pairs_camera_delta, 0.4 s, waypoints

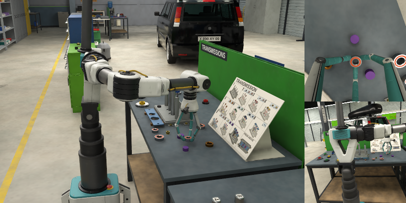R 174 177 1466, 1 95 32, -66 -24 72, 28, tips 0 -20 198, 18 11 199, -18 11 199. Base. Camera 665, 0 -95 -32

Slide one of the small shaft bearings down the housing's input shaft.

position x=-81 y=-117 z=-89 rotation rx=+0.1 ry=+24.7 rz=+8.3 grip=-15 thumb thumb_x=+0 thumb_y=+16 thumb_z=-5 index index_x=-21 index_y=-12 index_z=-8 middle middle_x=+21 middle_y=-13 middle_z=-8
